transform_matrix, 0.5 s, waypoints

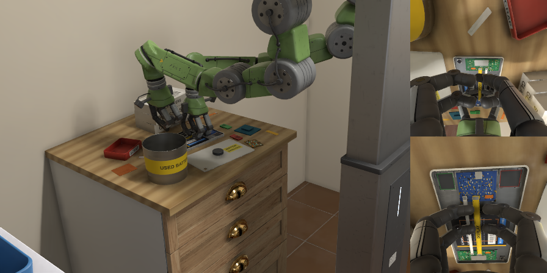R 508 95 898, 1 2 -100, -99 14 -1, 11, tips 19 -14 128, 18 14 130, -18 13 129, -18 -13 129. L 521 215 971, -2 -13 -99, 99 -14 0, 0, tips 0 0 147, 18 -11 108, -18 -11 108, -18 11 108. Base. Camera -632 1231 1628, 63 -65 -41, -74 -67 -6
right matrix: -0.139 -0.990 0.011 0.508 -0.990 0.139 0.024 0.095 -0.025 -0.008 -1.000 0.898; gripper: 0.011; thumb: 0.019 -0.014 0.128; index: 0.018 0.014 0.130; middle: -0.018 0.013 0.129; ring: -0.018 -0.013 0.129
left matrix: 0.136 0.991 -0.019 0.521 0.981 -0.137 -0.135 0.215 -0.136 0.000 -0.991 0.971; gripper: 0.000; thumb: 0.000 0.000 0.147; index: 0.018 -0.011 0.108; middle: -0.018 -0.011 0.108; ring: -0.018 0.011 0.108
base: 0.000 0.000 0.000

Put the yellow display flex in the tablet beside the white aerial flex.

right matrix: -0.139 -0.990 0.009 0.509 -0.990 0.139 0.023 0.095 -0.024 -0.006 -1.000 0.905; gripper: 0.014; thumb: 0.019 -0.017 0.131; middle: -0.018 0.015 0.130; ring: -0.018 -0.017 0.131
left matrix: 0.136 0.991 -0.020 0.521 0.981 -0.137 -0.134 0.215 -0.135 -0.001 -0.991 0.971; index: 0.018 -0.012 0.109; middle: -0.018 -0.011 0.109
